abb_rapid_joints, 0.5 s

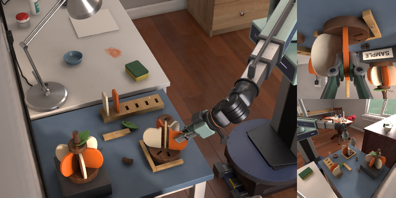R joints -41 86 84 90 -46 -73 79, 674 330 86, 64 -36 -68, 50 87 0, 7. Torso joints 615. Base. Camera 1128 1289 1217, -25 -70 -67, -94 34 -1
MoveAbsJ [-40.8,86.0,84.5,89.8,-46.3,-73.0,79.4], vmax, fine, tool0;
g_MoveTo 6.8;
Set_torso [614.9];
Set_base [0.0,0.0,0.0];

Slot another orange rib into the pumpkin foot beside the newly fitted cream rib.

MoveAbsJ [-40.8,85.7,84.5,89.8,-46.5,-72.8,79.7], vmax, fine, tool0;
g_MoveTo 25.2;
Set_base [-0.1,0.0,0.0];
